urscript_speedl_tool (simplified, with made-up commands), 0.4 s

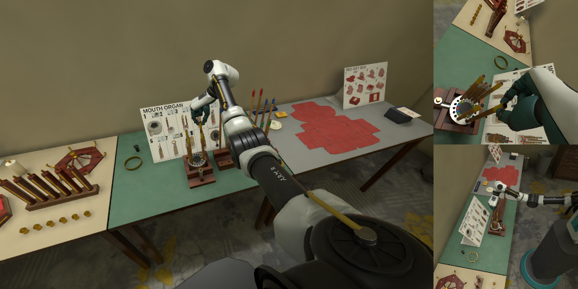R -70 467 616, -2 100 0, -100 -2 -6, 0, tips 16 38 124, 16 59 125, 7 45 63, -10 43 56, -22 42 51. Base. Head -32 44. Camera 762, 0 70 72, 100 0 0

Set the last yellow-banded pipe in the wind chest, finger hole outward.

speedl(in_tool([0.002, 0.004, 0.004, -0.01, 0.00, 0.03]), a=5)
rq_move(255)
set_thumb([0.000, 0.000, 0.000])
set_index([0.000, 0.000, 0.000])
set_middle([0.000, 0.000, 0.000])
set_ring([0.000, 0.000, 0.000])
set_little([0.000, 0.000, 0.000])
set_base([0.000, 0.000, 0.000])
set_head([0.00, 0.00])
